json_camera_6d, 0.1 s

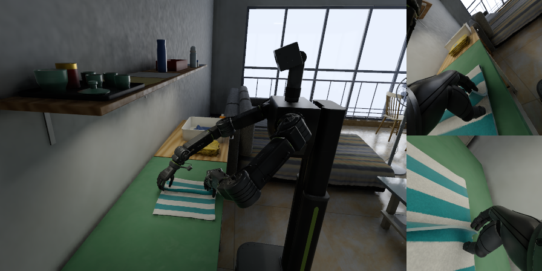R -199 279 1220, -16 88 45, -69 23 -68, 34, tips 12 16 104, 17 62 105, 3 63 105, -11 60 102, -24 63 92. L 50 299 1186, -3 90 44, 10 44 -89, 34, tips 13 -16 104, 18 -62 106, 3 -63 105, -11 -64 102, -24 -63 92. Base. Camera 1500, 2 -94 -35
{"right": {"position": [-0.199, 0.279, 1.220], "rotation": [0.703, 0.423, -0.572, -0.693, 0.226, -0.684], "gripper": 0.034, "thumb": [0.012, 0.016, 0.104], "index": [0.017, 0.062, 0.105], "middle": [0.003, 0.063, 0.105], "ring": [-0.011, 0.060, 0.102], "little": [-0.024, 0.063, 0.092]}, "left": {"position": [0.050, 0.299, 1.186], "rotation": [0.994, -0.016, 0.104, 0.100, 0.445, -0.890], "gripper": 0.034, "thumb": [0.013, -0.016, 0.104], "index": [0.018, -0.062, 0.106], "middle": [0.003, -0.063, 0.105], "ring": [-0.011, -0.064, 0.102], "little": [-0.024, -0.063, 0.092]}, "base": [0.000, 0.000, 0.000]}

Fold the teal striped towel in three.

{"right": {"position": [-0.200, 0.281, 1.214], "rotation": [0.700, 0.429, -0.571, -0.692, 0.210, -0.690], "gripper": 0.038, "thumb": [0.013, 0.014, 0.104], "index": [0.017, 0.064, 0.105], "middle": [0.003, 0.064, 0.105], "ring": [-0.011, 0.064, 0.102], "little": [-0.023, 0.065, 0.092]}, "left": {"position": [0.049, 0.302, 1.179], "rotation": [0.994, -0.017, 0.104, 0.101, 0.445, -0.890], "gripper": 0.038, "thumb": [0.012, -0.014, 0.104], "index": [0.017, -0.064, 0.105], "middle": [0.003, -0.064, 0.105], "ring": [-0.011, -0.065, 0.102], "little": [-0.023, -0.066, 0.092]}, "base": [0.000, 0.000, 0.000]}
